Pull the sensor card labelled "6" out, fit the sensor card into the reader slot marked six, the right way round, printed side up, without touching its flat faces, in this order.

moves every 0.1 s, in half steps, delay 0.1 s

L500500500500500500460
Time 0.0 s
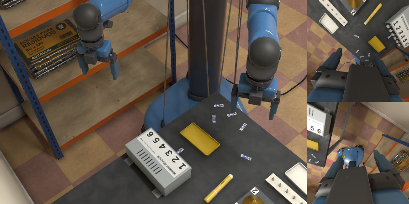C550 R441733476500600500404500528094e465698548 L554727426500600500404500528094e569689501

L492498501500502500460
L482496502500506500460
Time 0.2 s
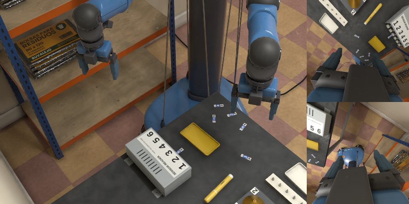C550 R441733476500600500404500528094e465698548 L553727426500600500404500528094e569689501

L460494504500514500500
L436492504500524500460
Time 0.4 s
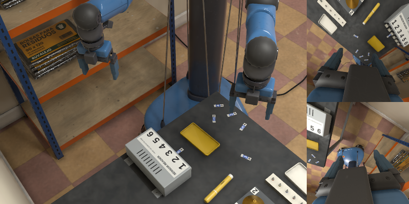C550 R441733475500600500404500528094e465698548 L549727426500600500406500533074e567689501

L420490506500528500460
L412490506500532500464
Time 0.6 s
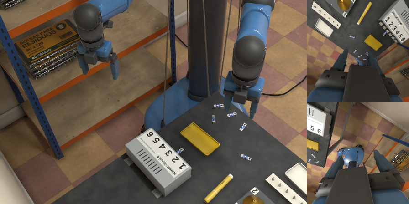C550 R441733476500600500404500528094e465698548 L540726426500600500410500543045e563688500

L406488505500534500500
L406488505500534500500
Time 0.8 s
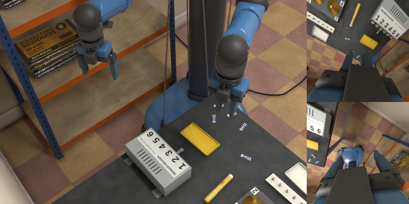C550 R441733476500600500404500528094e465698548 L530725427501600500416500555024e558685499

L410488506500532502500
L414490506500530502500
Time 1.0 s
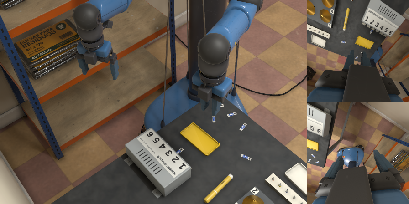C550 R441733475500600500404500528094e465698548 L520723428500600500424500565024e553683498

L426490505500528500500
L440492504500522500500
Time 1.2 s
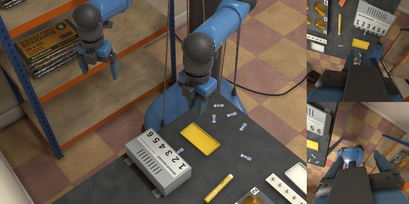C550 R441733475500600500404500528094e465698548 L511722428501600500432500573024e549680496

L456494504500516502500
L472496503500510502500
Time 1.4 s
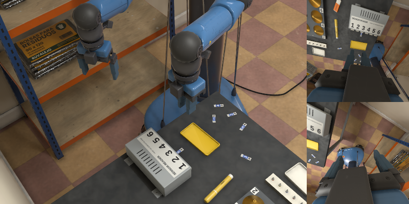C550 R441733476500600500404500528094e465698548 L506722428500600500437500577024e546678496

L488498501
L498500500498502500500
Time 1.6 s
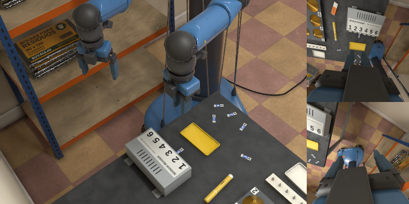C550 R441733476500600500404500528094e465698548 L504722428500600500438500578024e545677495

hold
L500498502500500500500
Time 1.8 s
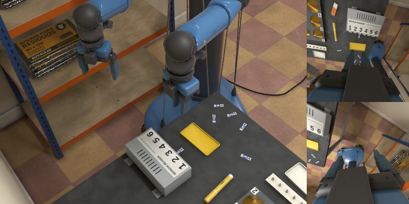C550 R441733476500600500404500528094e465698548 L504722428500600500438500579024e545678496

hold
R500502500 L500504500
R500512500e500514500 L500514500e500512500
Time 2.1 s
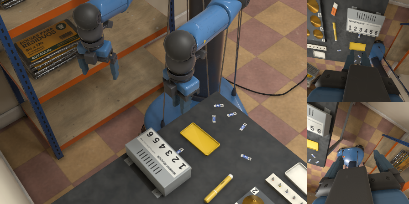C550 R441733476500600500404500528094e465698548 L504722429500600500438500579024e545678496

R500526502e500528500 L500526500e500528500
R500538502e500538500 L500536500e500538500
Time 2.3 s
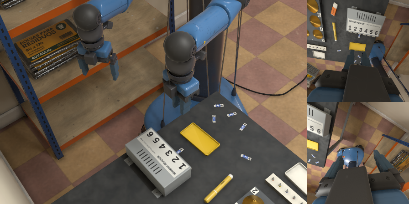C550 R441735476500600500404500528094e465701548 L504724429500600500438500579024e545681496

R500546500e500540502 L500546500e500540500
R500548500e500540502 L500550500e502540502
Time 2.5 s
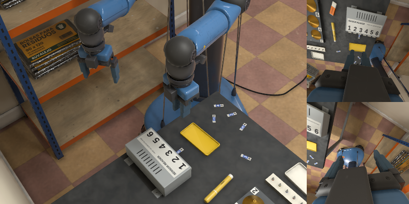C550 R441740476500600500404500528094e465706548 L504729428500600500438500579024e545685496

R500542500e500540502 L500542500e500540500
R500538500e500540500 L500538500e500540500
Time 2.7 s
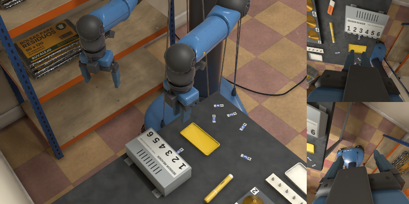C550 R441745476500600500404500528094e465710548 L504734428500600500438500579024e545689496

R500538500e500540500 L500538502e500540500
R500540500e500540500 L500538502e500540500
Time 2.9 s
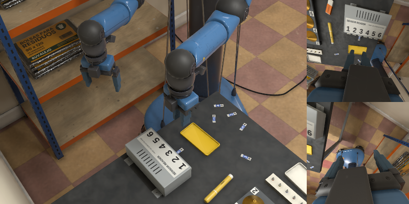C550 R441750476500600500404500528094e465714548 L504739428500600500438500579024e545694496

R500540502e500540500 L500538500e500540500
R502538502e500540500 L500538500e500540500
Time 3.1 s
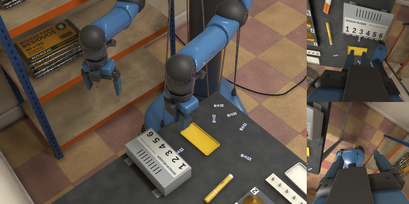C550 R441754476500600500404500528094e465719548 L504743429500600500438500579024e545699496

R500536500e500540500 L500538500e500540500
R500538500e500540500 L500538500e500540500
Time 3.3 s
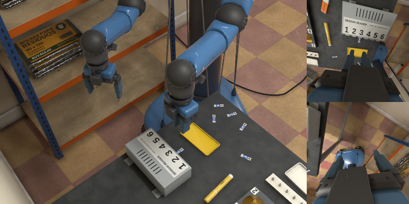C550 R441759476500600500404500528094e465723548 L504748429500600500438500579024e545703496

R500538500e500540500 L500538500e500540500
R500540500e500540500 L500538500e500540500
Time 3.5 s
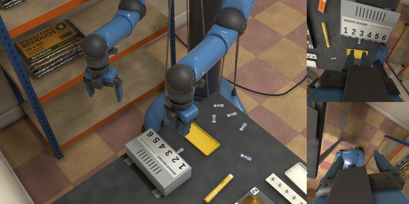C550 R441763476500600500404500528094e465728548 L504752428500600500438500579024e545707496

R500536500e500540500 L500536500e500540500
R500526500e500538498 L500526500e500538498
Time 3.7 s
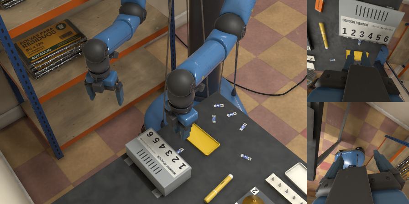C550 R441767476500600500404500528094e465732548 L504756428500600500438500579024e545712496

R500512500e500524498 L500514502e500524498
hold
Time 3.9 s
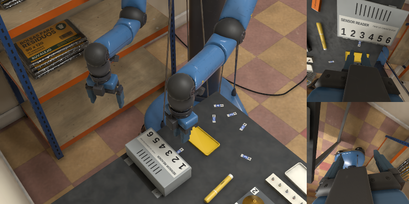C550 R441770476500600500404500528094e465736548 L504759428500600500438500579024e545715496

hold
L502500502
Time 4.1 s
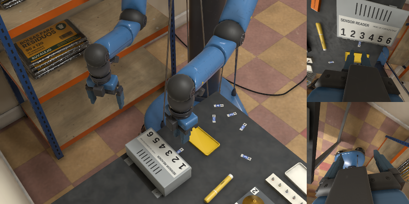C550 R441770475500600500404500528094e465735548 L504759428500600500438500579024e545715496

hold
hold
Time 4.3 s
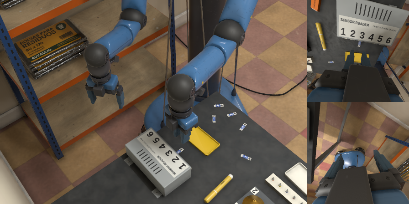C550 R441770476500600500404500528094e465735548 L504759429500600500438500579024e545715496

L500512502
L501526506
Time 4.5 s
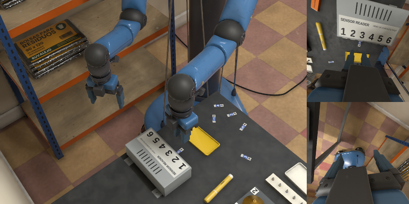C550 R441770476500600500404500528094e465735548 L504759429500600500438500579024e545715496

L503544510
L503556512
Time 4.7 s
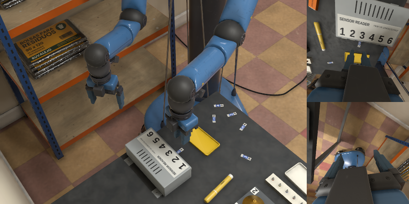C550 R441770475500600500404500528094e465735548 L504763429500600500438500579024e546717497

L503556510
L503550506
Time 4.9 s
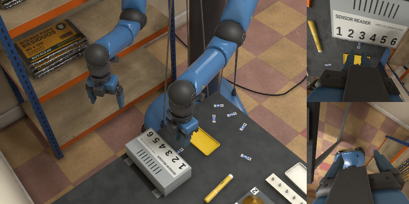C550 R441770476500600500404500528094e465735548 L505770431500600500438500579024e546718499

L502544502
L500542502
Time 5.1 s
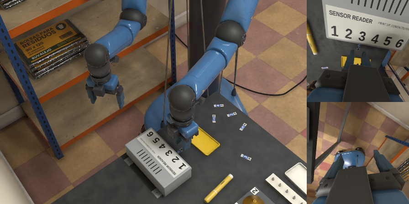C550 R441770475500600500404500528094e465735548 L505775431500600500438500579024e547719499

L500532500
L500520500
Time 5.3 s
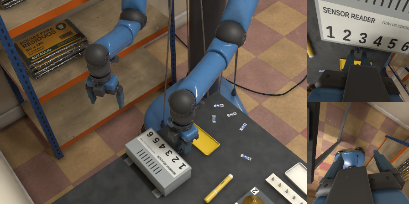C550 R441770475500600500404500528094e465735548 L505780431500600500438500579024e547719499

L500508500
hold
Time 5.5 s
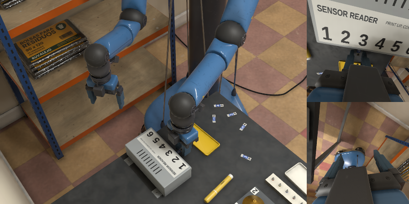C550 R441770475500600500404500528094e465735548 L505782431500600500438500579024e547719499

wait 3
L500500500500500500484
hold
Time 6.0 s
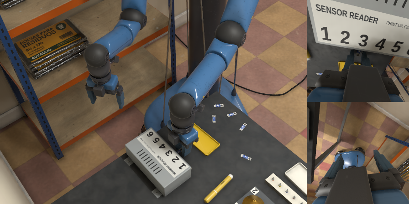C550 R441770475500600500404500528094e465735548 L505782431500600500438500579024e547719499

hold
hold
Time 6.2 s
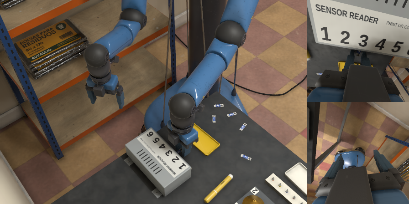C550 R441770475500600500404500528094e465735548 L505782431500600500438500579010e547719499

hold
hold
L500500502500500500497
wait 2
R500500502
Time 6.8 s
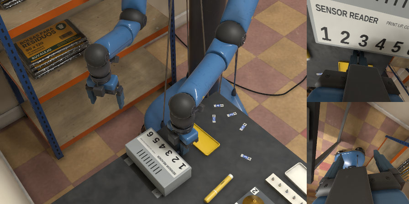C550 R441770476500600500404500528094e465735548 L505782431500600500438500579009e547719499

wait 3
L502500504
L505500506
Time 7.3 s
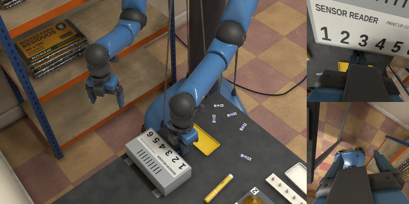C550 R441770476500600500404500528094e465735548 L505782431500600500438500579009e547719499

L507500507
L509500509
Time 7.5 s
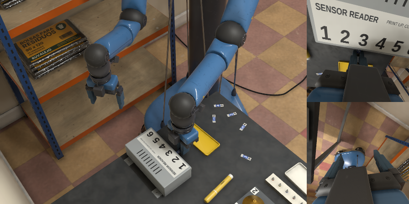C550 R441770476500600500404500528094e465735548 L505782431500600500438500579009e547720500

L511500509
L509500509
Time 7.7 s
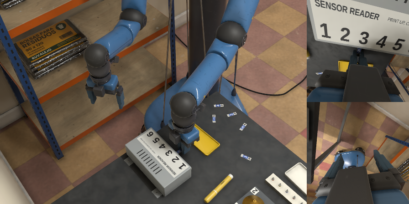C550 R441770476500600500404500528094e465735548 L506782432500600500438500579009e548721501

L503500514
L494498519
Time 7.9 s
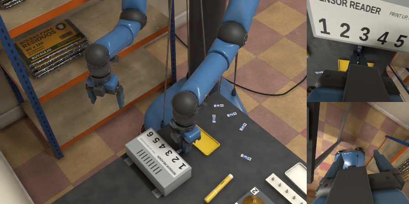C550 R441770476500600500404500528094e465735548 L507782434500600500438500579009e549722502

L483498530
L474500543
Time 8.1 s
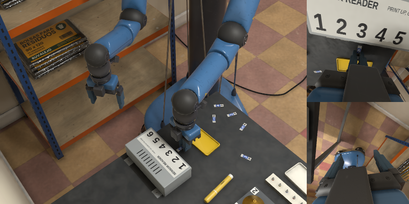C550 R441770476500600500404500528094e465735548 L506782436500600500438500579009e549723504

L466500549
L461500550
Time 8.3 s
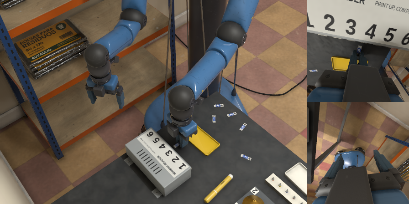C550 R441770476500600500404500528094e465735548 L503782441500600500438500579009e548725508

L460500546
L464500540
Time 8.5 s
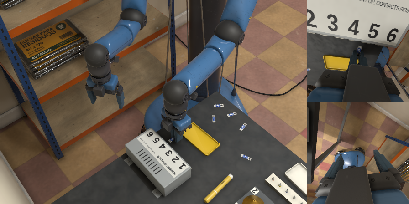C550 R441770476500600500404500528094e465735548 L498782447500600500438500579009e547726510

L473500529
L481500516
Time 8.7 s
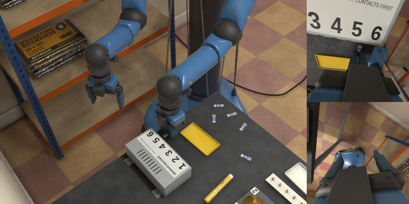C550 R441770476500600500404500528094e465735548 L494782451500600500438500579009e546726512

L488498505
hold
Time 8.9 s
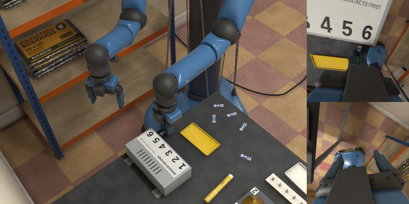C550 R441770476500600500404500528094e465735548 L493782452500600500438500579009e545726512

L498500498
hold
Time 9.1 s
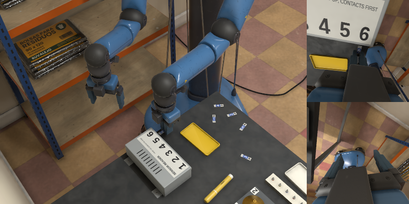C550 R441770476500600500404500528094e465735548 L492782452500600500438500579009e545726512

hold
hold
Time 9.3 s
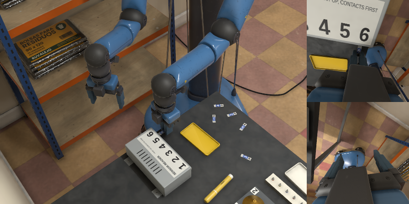C550 R441770476500600500404500528094e465735548 L492782452500600500438500579009e545726512

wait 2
L500498498
L498498498
L496500496
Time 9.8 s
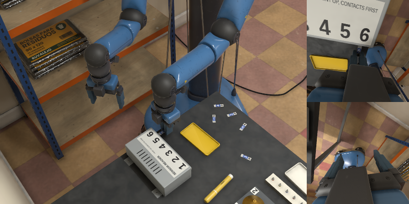C550 R441770476500600500404500528094e465735548 L492782451500600500438500579009e544726512

hold
L496498498
